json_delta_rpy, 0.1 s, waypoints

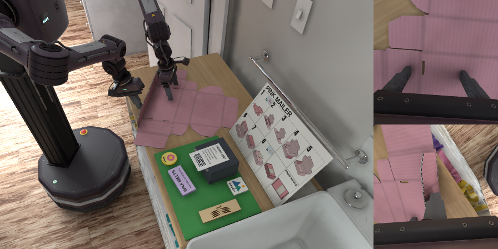R 453 -83 54, 35 0 -94, -94 1 -35, 0. L 554 80 16, 18 0 -98, 0 -100 0, 96. Base. Camera 810 -889 885, -13 66 -74, 98 20 0

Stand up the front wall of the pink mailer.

{"right": {"position": {"x": -29.8, "y": 0.7, "z": -5.6}, "rotation": {"roll": 0.0, "pitch": -0.2, "yaw": -0.3}}, "left": {"position": {"x": -3.1, "y": 1.7, "z": -15.1}, "rotation": {"roll": 0.0, "pitch": 0.9, "yaw": -0.3}}, "base": {"forward": -0.3, "left": 0.3, "turn_left": 0.0}}
